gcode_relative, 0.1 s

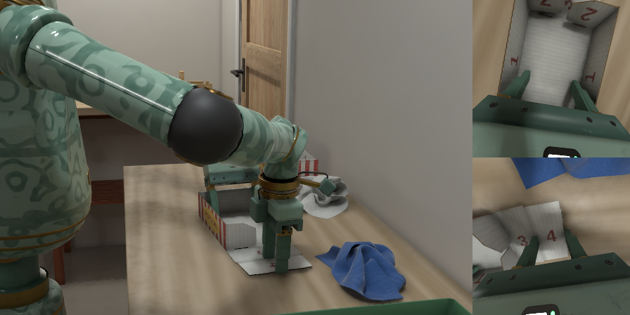R 455 -194 16, -1 4 -100, 6 -100 -4, 51. L 443 16 17, 3 -42 -91, -100 -6 0, 80. Base. Camera 144 -1097 443, 25 94 -25, 97 -25 1

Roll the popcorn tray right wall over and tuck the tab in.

T1 G91 G1 X0.2 Y-1.0 Z-1.9 A0.0 B0.0 C0.0 S50.5
